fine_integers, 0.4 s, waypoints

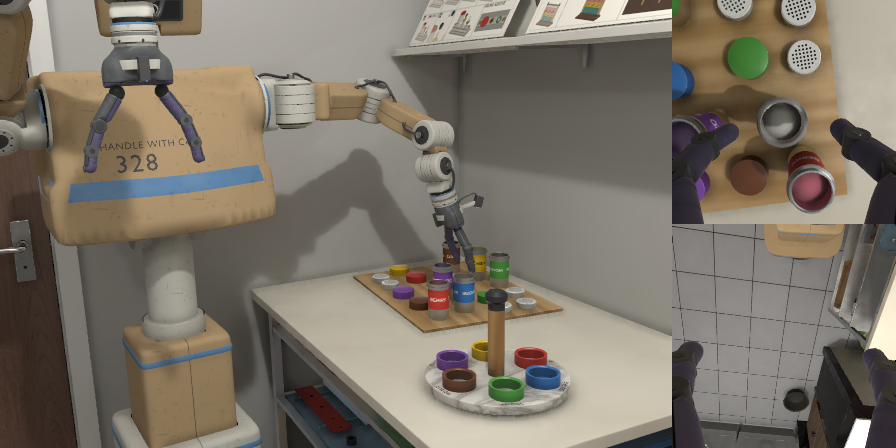R 393 -113 469, 0 0 -100, 0 100 0, 126, tips 0 -74 146, 0 74 147. L 101 665 130, 8 28 -96, 96 -29 0, 74, tips 0 46 146, 0 -45 147. Base. Camera 1365 -340 568, -86 46 -21, 48 88 -4
39292,-11316,46875,1,-31402,29,12610,0,-7439,14612,0,7364,14674,10149,66503,12982,-23687,-17486,-3483,7432,0,4592,14601,0,-4500,14662,0,0,0

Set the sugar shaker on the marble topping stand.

39305,-11310,46862,4,-31409,18,12610,0,-7436,14613,0,7360,14675,9946,66622,12730,-23642,-17521,-3558,7568,0,4611,14549,0,-4529,14663,3,11,-7
